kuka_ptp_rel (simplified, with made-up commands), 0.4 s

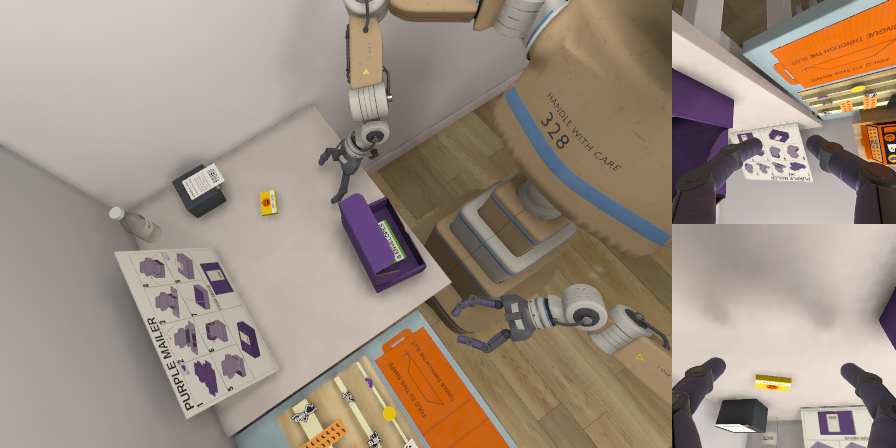R joints 95 47 -124 112 -51 -41 74, 450 -359 75, 51 -16 -85, 28 96 -1, 106, tips 0 -62 146, 0 60 147. L joints 64 43 -121 128 42 -58 -37, 408 133 121, 76 -37 -54, 44 90 2, 40, tips 0 29 146, 0 -28 147. Torso joints 504. Base. Camera 619 66 971, -12 -32 -94, -84 54 -7

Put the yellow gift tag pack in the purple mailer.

R: PTP_REL {A1 -3.71, A2 -6.34, A3 2.00, A4 -24.89, A5 7.67, A6 10.03, A7 -9.02}
R: GRIP(97.9)
R: SET_thumb({thumb_x 0.0, thumb_y 3.8, thumb_z 0.2})
R: SET_index({index_x 0.0, index_y -3.1, index_z 0.0})
L: PTP_REL {A1 -0.04, A2 0.00, A3 0.00, A4 0.04, A5 0.12, A6 -0.01, A7 -0.14}
L: GRIP(39.5)
